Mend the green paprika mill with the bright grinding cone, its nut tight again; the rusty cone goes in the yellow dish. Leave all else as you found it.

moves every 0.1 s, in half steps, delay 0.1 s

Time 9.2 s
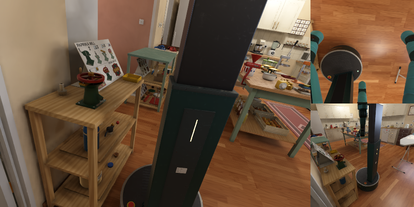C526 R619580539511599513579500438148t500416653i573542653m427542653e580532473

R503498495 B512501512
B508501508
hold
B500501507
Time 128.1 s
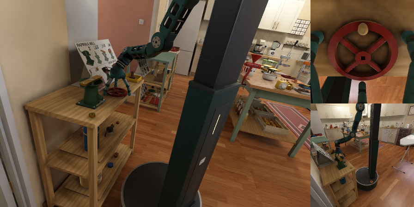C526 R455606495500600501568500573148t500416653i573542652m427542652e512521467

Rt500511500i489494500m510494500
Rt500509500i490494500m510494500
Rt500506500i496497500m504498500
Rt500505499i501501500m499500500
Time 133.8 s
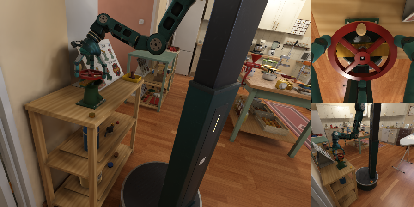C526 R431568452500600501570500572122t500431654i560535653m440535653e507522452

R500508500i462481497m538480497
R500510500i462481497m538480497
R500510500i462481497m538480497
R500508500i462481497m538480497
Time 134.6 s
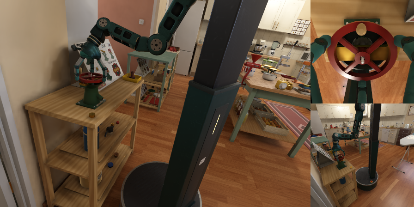C526 R431572452500600501570500572123t500430654i561535653m440535653e507522452

Ri462481497m538480497
Ri462481497m538480497
R500502500t500510501i480490501m520490501
Rt500501500i500500501m500500501
Rt500499500i501500500m499500500
Rt500499500i501501500m499501500
Rt500498500i501501500m499501500
Rt500498500i502501500m498501500
Rt500492499i507504500m493504500
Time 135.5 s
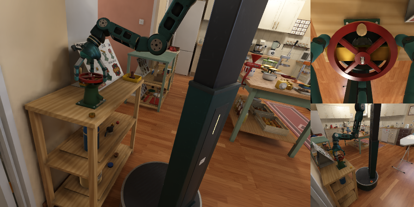C526 R431572452500600501570500572128t500428654i563536653m437536653e507522452

Rt500491499i507504500m493504500
hold
hold
hold
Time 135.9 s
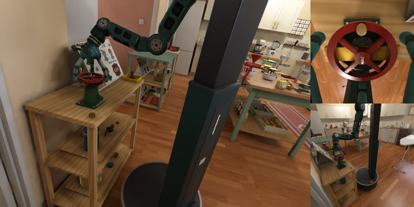C526 R431572452500600501570500572146t500419653i570541652m430541653e507522452

R500476500
R500450500
R500436500
R505436496499498502500t500503500i498499500m502499500
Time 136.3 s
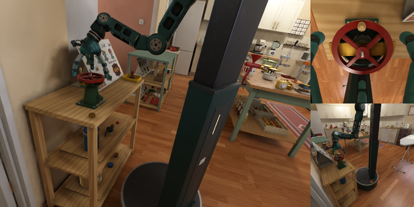C526 R431565452500600501570500572146t500418653i570541652m430541653e507522452

R515444484498490506500t500509500i493496500m507496500
R528456468500482512500t500512500i490494500m510494500
R541466455500474514500t500510500i490494500m510494500
R548472448501470517500t500506500i490494500m509495500
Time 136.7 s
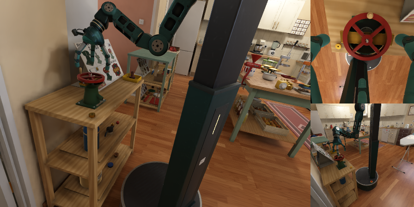C526 R435554447493600500563504578126t500429653i562536653m438536653e509522451

R547478445501468520500t500504500i490494500m510494500
R545488445500466519500t500505500i490494500m510494500
R541510443498466518500t500506500i490494500m510494500
R534536443499468516500t500508500i490494500m510494500
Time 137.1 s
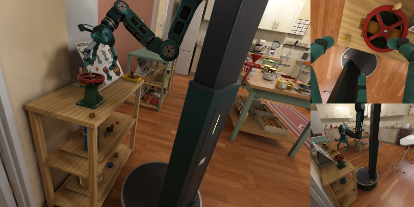C526 R444550435479598497541511591103t500436653i550529653m450529653e521526448

R522568447501472513500t500508500i490494500m510494500
R509592456500476507500t500509500i490494500m510494500
R499604464500482504500t500509500i490494500m510494500
R492608471501486503500t500508500i489494500m511494500
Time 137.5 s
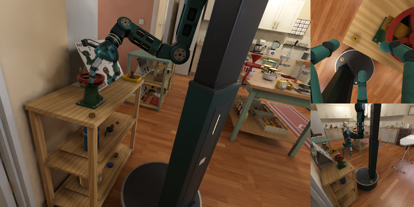C526 R448566424472596493521513597078t500446653i538522653m462522653e532527446

R490608475502488501500t500511500i489494500m511494500
R491602477500488500500t500512500i490494500m510494500
R493582481499490502500t500512500i495497500m505497500
R494558487499494502500t500513500i497498500m504498500
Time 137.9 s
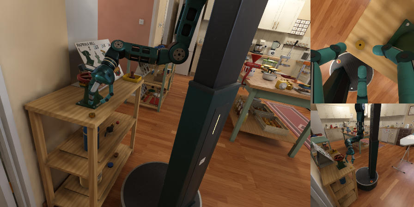C526 R446588419472596491511512599050t500460653i526515653m474515653e530527446

R497530493t500502499i497498499m503498499
Rt500506498i491495497m509495497
Rt500505500i499500500m500500499
Rt500506499i496497498m505497498
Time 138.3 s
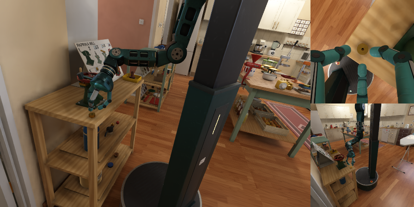C526 R446594417472595490510513599034t500470652i520511651m480511651e528527445

R500500500501500498500t500500501i504502501m496502501
R498504499502500494500t500501500i501501501m499500501
R494506498505500489500i504502502m496502502
R491508496507500481500i502501501
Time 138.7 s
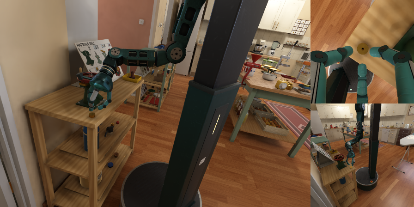C526 R446595417475596491510511599036t500472652i522513652m478513652e527527445

R488512497509500475500
R488516497508500472500
R489520495507500474500
R492524497506500480500
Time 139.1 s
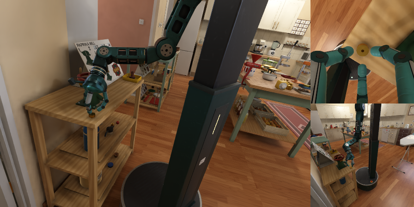C526 R443599417495600498511502599038t500473652i523513653m477513653e512523443

R496528500505500489500
R500530500
R500528500
R500516500
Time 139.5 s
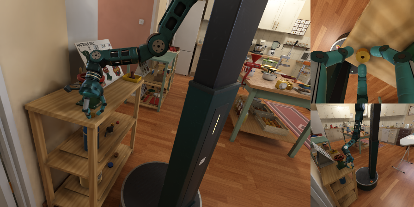C526 R443604417500600500511500599038t500473652i523513653m477513653e506521442

R500504500
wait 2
Rt500502501i497498500m503498500
Rt500504501i495497500m505497500
Rt500505500
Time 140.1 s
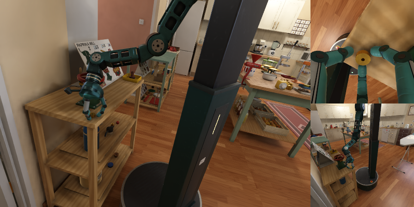C526 R443605417500600500511500599037t500473652i523513653m477513653e505521442

Rt500506500i495497500m505497500
Rt500504499i496498499m504498499
Rt500507497i491495495m509495495
Rt500510495i486492492m514492492
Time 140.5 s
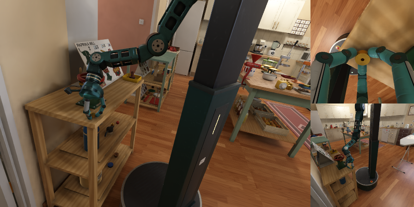C526 R443605417500600500511500599025t500479653i518511653m482510653e505521442

Rt500511495i485491492m515491492
Rt500512494i483490491m517490491
Rt500512494i483490490m517490490
hold
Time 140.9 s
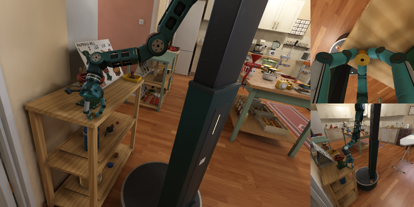C526 R443605417500600500511500599022t500481651i517510652m483510652e505521442

R500496500
R499476502
R498454503499500502500
R498430511497502508500
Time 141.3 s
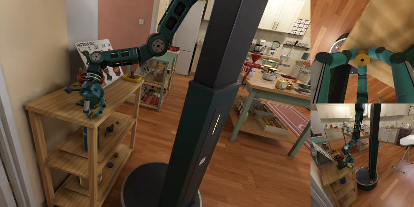C526 R443602417499600500511500599021t500481651i517510652m484509652e508522442

R497414519496502514500
R495404526496502517500
R494402527497502519500
R491404532497502519500
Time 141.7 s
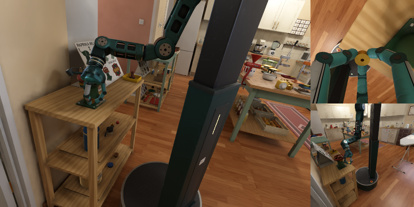C526 R442583421488599497513504599021t500481651i517510652m484509652e517525445

R488408537497504515500
R480416549497504508500
R475430565498504499500
R468454579503506485500
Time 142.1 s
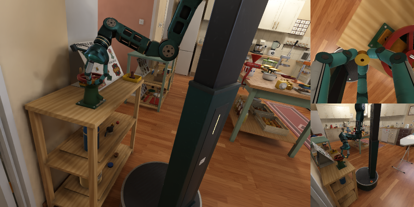C526 R439566428479598496514507599021t500481651i517510651m484509652e518525447

R464478586506508475500
R465492580506508473500
R472502565505506477500
R485514542503504485500
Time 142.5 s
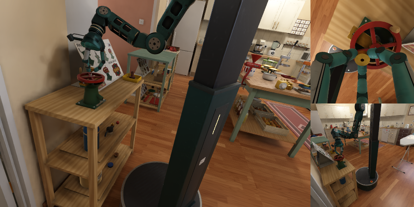C526 R433560446493600499520503598021t500481651i517510651m484509652e503520452

R494522520502502494500
R498516506
hold
R500500500
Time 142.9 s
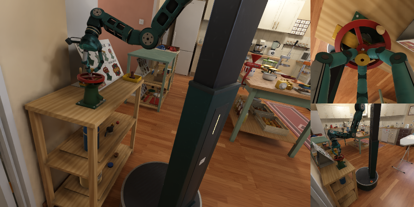C526 R431563452500600500522500598021t500481651i517510651m484509652e498517455

hold
hold
R500502500
R499506502
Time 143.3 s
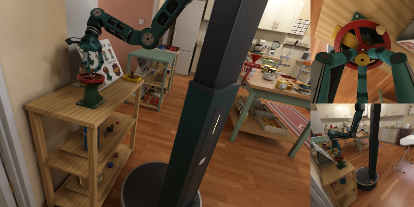C526 R430563452500600500522500598021t500481651i517510651m484509652e498517455

R499510502
R500510500
R500510500
R500510500
